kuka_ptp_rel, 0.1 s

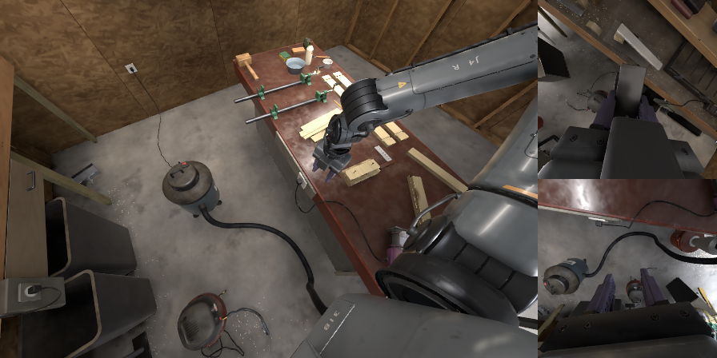R joints -11 123 -2 138 -56 12 53, 306 -385 371, 0 0 -100, -100 -2 0, 45. L joints 44 54 -1 62 46 -111 26, 442 789 469, -5 44 -90, 96 26 7, 40. Torso joints 766. Base. Camera 207 -44 900, 34 -32 -88, -68 -74 0

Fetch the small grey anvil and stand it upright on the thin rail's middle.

R: PTP_REL {A1 0.21, A2 0.03, A3 -0.17, A4 -0.10, A5 -0.08, A6 0.08, A7 -0.18}
L: PTP_REL {A1 -0.16, A2 -0.05, A3 0.02, A4 0.15, A5 0.12, A6 -0.12, A7 0.03}
L: GRIP(29.8)
SET_base({forward 2.3, left -3.7, turn_left -0.37})
